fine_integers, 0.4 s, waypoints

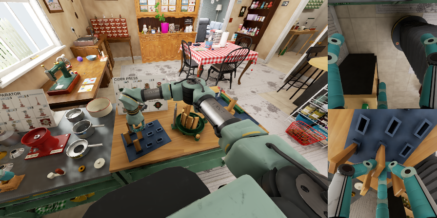R 524 -31 132, 0 0 -100, -99 -11 0, 7, tips 0 -20 147, 7 3 147, -6 3 146. L 294 380 363, 0 0 -100, 36 -93 0, 142, tips 0 82 147, 71 -41 147, -71 -41 147. Base. Head -22 43. Camera 103 -28 669, 68 -27 -69, -37 -93 0
52396,-3059,13185,-23432,20903,-60,675,0,-1992,14692,670,340,14652,-579,336,14621,29350,37968,36296,-30876,-5665,33,14210,0,8200,14657,7110,-4105,14653,-7107,-4104,14654,0,0,0,-3773,7532

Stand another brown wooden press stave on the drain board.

51928,-5956,19270,-23723,20578,-68,0,0,-927,14232,-71,-322,14187,185,-312,14095,29331,37971,36303,-30879,-5666,21,14210,0,8202,14656,7110,-4105,14653,-7108,-4105,14653,-4,-5,1,-3766,7533
